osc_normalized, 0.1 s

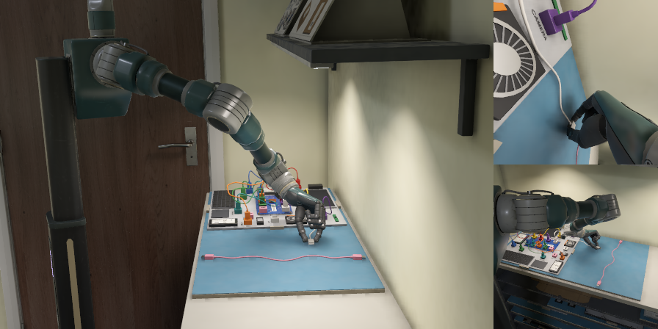R 501 -410 26, -28 -58 -77, 90 -44 0, 5, tips 15 32 125, 16 60 126, 6 43 74, -10 40 66, -22 39 60. Camera -222 -1780 593, 36 91 -23, 93 -37 -3

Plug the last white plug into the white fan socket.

[0.000, 0.000, 0.000, 0.000, 0.000, 0.000, 1.00, 0.000, 0.020, -0.006, 0.000, -0.025, -0.008, 0.000, 0.000, 0.000, 0.000, -0.006, -0.006, 0.000, 0.000, 0.000]
